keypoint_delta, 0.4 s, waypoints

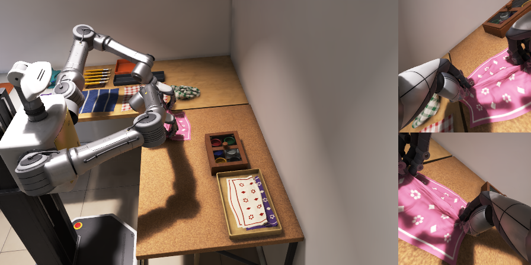R -187 991 1238, 2 100 1, 99 -2 10, 0, tips 18 46 132, 25 61 134, 6 62 134, -11 59 131. L -200 952 1407, 2 100 1, -99 2 -10, 0, tips 18 -47 133, 25 -60 135, 6 -58 134, -11 -54 131. Base. Camera 1805, -2 63 78, 100 4 0

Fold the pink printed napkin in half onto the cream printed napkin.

R502481501501499498501499499t500503499i500498499m500500500r500501500 L501500503499501500499501500t500494498i499506498m500501499r500500500 B500500500
